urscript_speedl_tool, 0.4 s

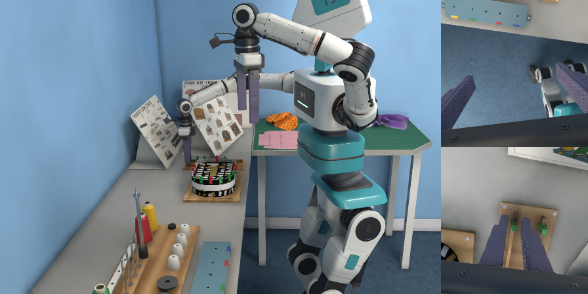R -183 746 1936, 0 100 0, 10 0 99, 21. L 63 327 1197, 0 100 0, -18 0 98, 128. Base. Camera 790, -1 34 94, 100 4 0

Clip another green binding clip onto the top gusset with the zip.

speedl(in_tool([0.000, 0.000, -0.009, 0.00, 0.00, 0.00]), a=5) # right
rq_move(255) # right
speedl(in_tool([0.000, 0.000, 0.000, 0.00, 0.00, 0.00]), a=5) # left
rq_move(0) # left
set_base([0.000, 0.000, 0.000])
